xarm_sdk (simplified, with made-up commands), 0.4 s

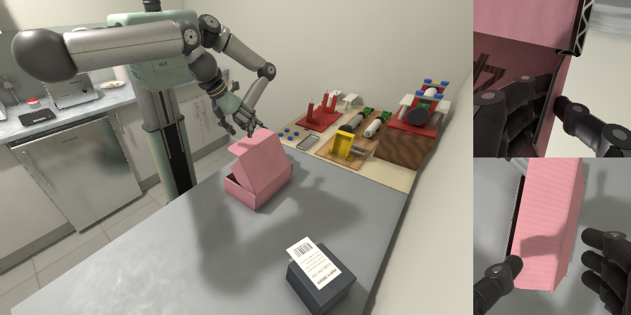R 528 -37 267, 22 37 -90, 91 26 33, 55, tips 0 -37 145, 23 36 147, 0 36 147, -23 36 147. L 559 122 129, 96 -25 -14, 23 97 -12, 0, tips 0 9 144, 23 -6 146, 0 -7 147, -23 -8 146. Base. Camera 954 -491 613, -57 57 -59, 73 69 -4
right.set_servo_cartesian([527.6, -37.1, 267.4, 159.7, -16.2, 112.0])
right.set_gripper_position(373)
right.move_thumb(0.0, -37.4, 145.1)
right.move_index(23.0, 35.5, 146.9)
right.move_middle(0.0, 35.6, 146.9)
right.move_ring(-23.0, 35.8, 146.6)
left.set_servo_cartesian([558.9, 121.7, 129.4, -140.7, 79.2, -154.7])
left.set_gripper_position(0)
left.move_thumb(0.0, 8.7, 144.0)
left.move_index(23.0, -6.2, 146.2)
left.move_middle(0.0, -6.9, 146.6)
left.move_ring(-23.0, -7.9, 146.2)
base.move(0.0, 0.0, 0.0)

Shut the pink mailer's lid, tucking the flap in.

right.set_servo_cartesian([552.7, 20.9, 227.3, 171.7, -12.0, 102.6])
right.set_gripper_position(377)
right.move_thumb(0.0, -37.8, 145.2)
right.move_index(23.0, 35.9, 146.9)
right.move_middle(0.0, 35.9, 146.9)
right.move_ring(-23.0, 36.1, 146.6)
left.set_servo_cartesian([559.8, 122.1, 126.9, -141.7, 79.1, -155.9])
left.move_thumb(0.0, -3.0, 138.7)
left.move_index(23.0, -0.4, 143.5)
left.move_middle(0.0, 0.7, 143.3)
left.move_ring(-23.0, 0.4, 143.1)
base.move(0.1, -0.2, 0.0)
